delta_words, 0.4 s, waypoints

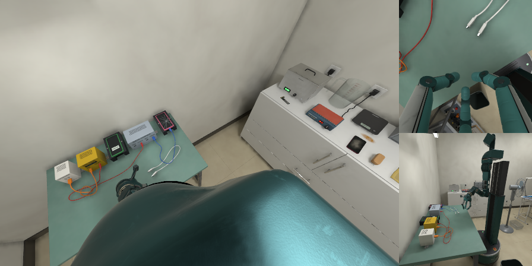R -315 705 119, -17 98 13, 79 22 -58, 28, tips 0 -22 153, 19 11 152, -19 11 152. Base. Head -38 57. Camera 821, 0 84 55, 100 0 0

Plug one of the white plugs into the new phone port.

R left 2 down 1 away 3 tipaway 0t500499499i500500500m500500500 B557495407
